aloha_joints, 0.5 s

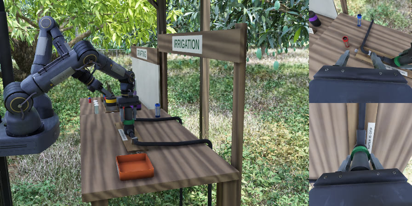R joints -16 63 18 70 -38 64 -54, 540 37 98, 0 1 -100, -98 -21 0, 58. L joints -8 12 4 139 -112 42 -55, 435 238 201, 69 26 -67, 36 -93 0, 68. Torso joints 552. Base. Camera 429 -1528 515, 16 96 -21, 99 -17 -3
[-0.138, 0.215, 0.077, 2.425, -1.957, 0.736, -0.952, 0.62, -0.281, 1.095, 0.322, 1.222, -0.671, 1.114, -0.939, 0.53, 0.552, 0.000, 0.000, 0.000]

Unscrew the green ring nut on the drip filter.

[-0.137, 0.218, 0.076, 2.424, -1.958, 0.737, -0.951, 0.62, -0.182, 1.132, 0.517, 1.222, -0.852, 1.200, -2.035, 0.44, 0.552, 0.000, 0.000, 0.000]
